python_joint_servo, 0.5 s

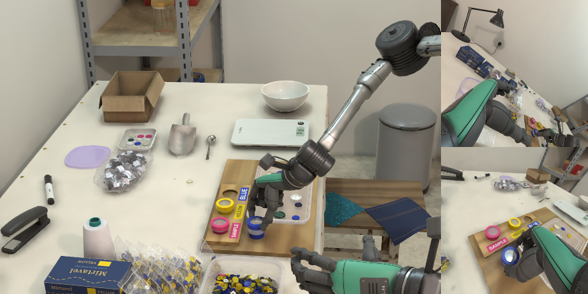R joints 70 56 -100 98 -154 68 -40, 530 -310 54, 31 17 -94, 42 -91 -2, 24, tips 15 19 124, 15 73 125, 7 44 66, -10 42 59, -21 41 53. L joints -13 15 7 129 67 -47 40, 436 117 274, 22 -96 -19, -97 -23 3, 96, tips 15 12 123, 21 -106 124, 4 -106 125, -13 -107 122, -28 -104 102. Torso joints 303. Camera 596 999 912, 1 -89 -46, -100 1 -4
right.servo_j([1.214, 0.976, -1.747, 1.704, -2.687, 1.184, -0.706])
right.gripper.move(0.024)
right.move_thumb(0.015, 0.019, 0.124)
right.move_index(0.015, 0.073, 0.125)
right.move_middle(0.007, 0.044, 0.066)
right.move_ring(-0.010, 0.042, 0.059)
right.move_little(-0.021, 0.041, 0.053)
left.servo_j([-0.219, 0.259, 0.115, 2.258, 1.177, -0.825, 0.689])
left.gripper.move(0.096)
left.move_thumb(0.015, 0.012, 0.123)
left.move_index(0.021, -0.106, 0.124)
left.move_middle(0.004, -0.106, 0.125)
left.move_ring(-0.013, -0.107, 0.122)
left.move_little(-0.028, -0.104, 0.102)
torso.move(0.303)

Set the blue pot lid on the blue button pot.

right.servo_j([1.198, 0.959, -1.751, 1.678, -2.702, 1.169, -0.691])
right.gripper.move(0.009)
right.move_thumb(0.015, 0.024, 0.124)
right.move_index(0.016, 0.069, 0.125)
